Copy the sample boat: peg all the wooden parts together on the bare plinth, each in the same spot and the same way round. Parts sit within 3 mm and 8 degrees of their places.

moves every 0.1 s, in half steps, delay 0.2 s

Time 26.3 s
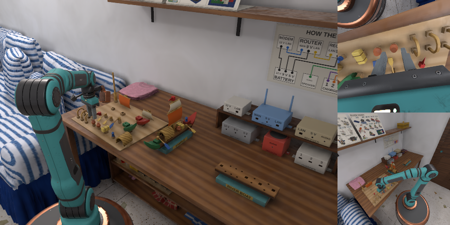C528 R391686587500600500427500569036

hold
hold
R500500497
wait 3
R501518499
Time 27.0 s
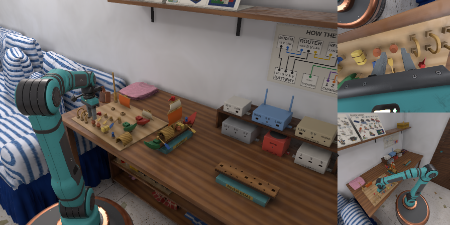C528 R391686587500600500427500569036

R501538499
R501548499
R501542499
R501530499
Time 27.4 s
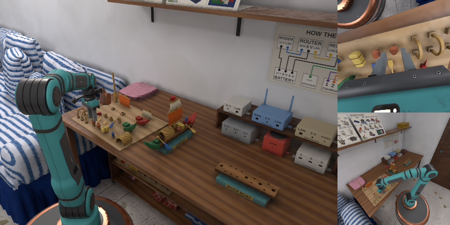C528 R391691587500600500427500569036

R500520497
hold
hold
hold
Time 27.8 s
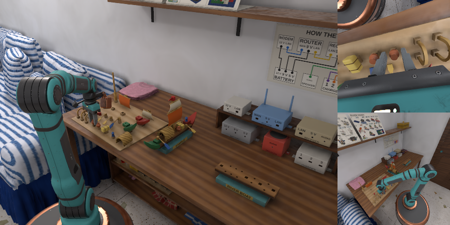C528 R391695587500600500427500569036

R500498497500500500464
hold
hold
hold
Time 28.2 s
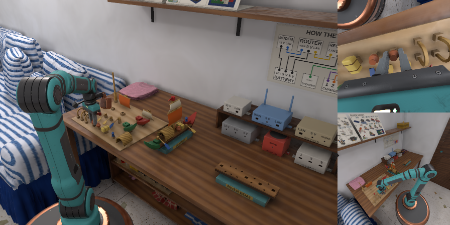C528 R391696587500600500427500569023

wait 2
R500482497
R502464496
R514442489
R530430480
R558430459500498500500
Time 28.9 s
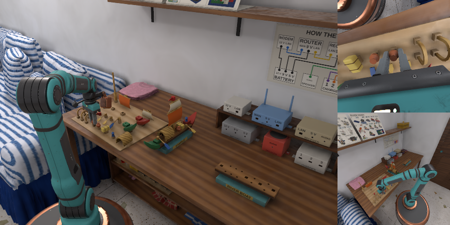C528 R391693587500600500427500569023

R582436441
R600444425
R609450417
R609454412
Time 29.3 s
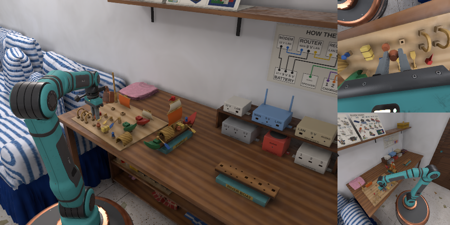C528 R401682581499600501427499568023

R609454409497500497500
R608454408
R607450406497498497500
R604448406
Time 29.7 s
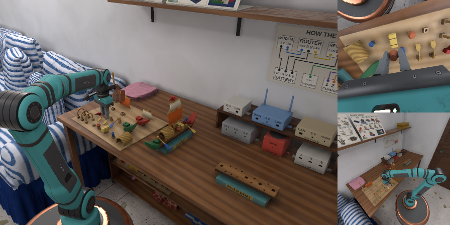C528 R418675567499600500427499568023

R604446406
R603446405
R603446405
R603446406
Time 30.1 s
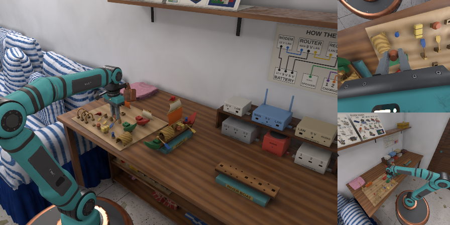C528 R435667553499600500426499568023

R603448405
R605452407497498497500
R609454408
R612460409
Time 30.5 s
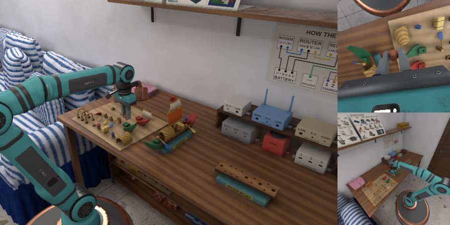C528 R451658538500600500426499568023

R615466409
R618474413
R622480414
R623488416
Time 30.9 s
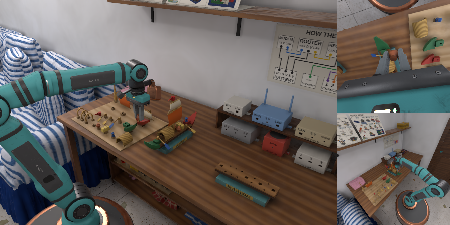C528 R469652524500600500426500567023

R626498419496498498500
R629506422
R630514426
R630522430
